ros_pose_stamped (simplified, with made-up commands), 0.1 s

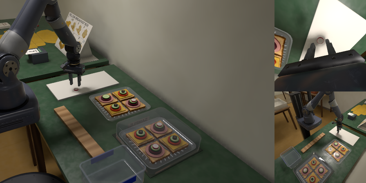R 441 209 859, 0 0 -100, -69 73 0, 38. Base. Camera -27 -1044 1599, 51 69 -51, 83 -56 6
pose: {position: {x: 0.4410, y: 0.2092, z: 0.8586}, orientation: {x: 0.369, y: -0.929, z: -0.001, w: 0.002}}
gripper: {position: 0.0379}
base: {forward: 0.0000, left: 0.0000, turn_left: 0.000}

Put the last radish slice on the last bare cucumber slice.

pose: {position: {x: 0.4414, y: 0.2089, z: 0.8545}, orientation: {x: 0.369, y: -0.929, z: -0.002, w: 0.001}}
